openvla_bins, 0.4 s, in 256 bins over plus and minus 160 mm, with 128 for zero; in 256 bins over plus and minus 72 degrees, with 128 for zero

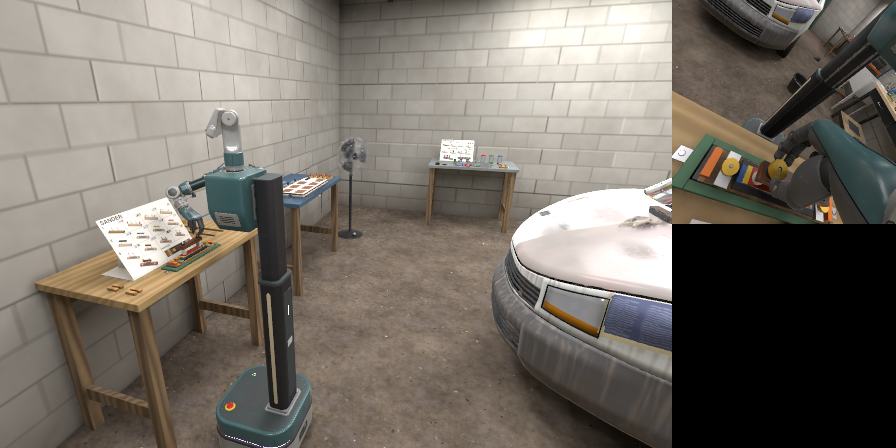R -716 41 1856, 1 95 33, 90 14 -42, 22, tips 15 27 125, 24 65 126, 6 65 125, -10 40 66, -21 39 60. Base. Camera 768, 0 -94 -33

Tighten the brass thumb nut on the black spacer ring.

128 128 129 128 167 141 15 129 139 125 127 123 127 128 126 127 128 128 126 128 128 126 128 128 128
